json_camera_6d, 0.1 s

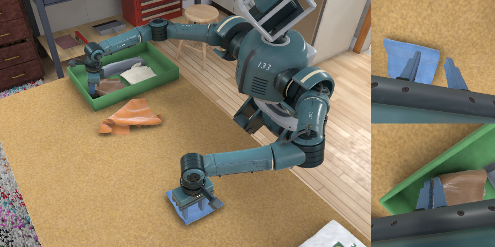R -412 -144 1531, -22 68 70, -24 -73 64, 4. L 23 262 1044, 2 71 70, -86 37 -35, 46. Base. Camera 999, 1 -73 -69
{"right": {"position": [-0.412, -0.144, 1.531], "rotation": [-0.946, 0.021, -0.323, -0.235, -0.730, 0.642], "gripper": 0.004}, "left": {"position": [0.023, 0.262, 1.044], "rotation": [0.508, 0.596, -0.622, -0.861, 0.370, -0.349], "gripper": 0.046}, "base": [0.000, 0.000, 0.000]}

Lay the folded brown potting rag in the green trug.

{"right": {"position": [-0.405, -0.138, 1.527], "rotation": [-0.916, 0.085, -0.393, -0.325, -0.730, 0.601], "gripper": 0.004}, "left": {"position": [0.023, 0.262, 1.044], "rotation": [0.508, 0.596, -0.622, -0.861, 0.370, -0.349], "gripper": 0.046}, "base": [0.000, 0.000, 0.000]}
